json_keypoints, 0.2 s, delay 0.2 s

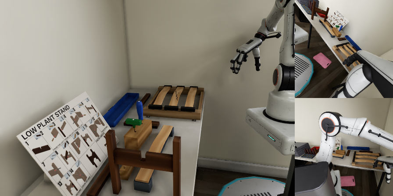R -9 -456 240, -1 2 -100, 100 1 -1, 128, tips 22 -9 177, 33 138 180, 9 142 178, -14 57 94, -30 55 85. Camera 761 832 614, -10 -93 -36, -99 12 -5
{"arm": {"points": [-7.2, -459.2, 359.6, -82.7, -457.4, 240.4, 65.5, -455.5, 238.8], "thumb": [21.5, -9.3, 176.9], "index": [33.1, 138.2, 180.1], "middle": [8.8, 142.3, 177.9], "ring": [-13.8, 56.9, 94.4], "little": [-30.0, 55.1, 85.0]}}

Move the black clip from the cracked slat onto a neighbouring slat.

{"arm": {"points": [100.1, -473.4, 349.3, 13.1, -439.5, 254.4, 123.3, -446.8, 221.0], "thumb": [21.6, 8.7, 176.8], "index": [33.4, 124.6, 178.4], "middle": [8.7, 122.4, 177.9], "ring": [-13.7, 56.9, 93.9], "little": [-29.6, 55.1, 84.8]}}
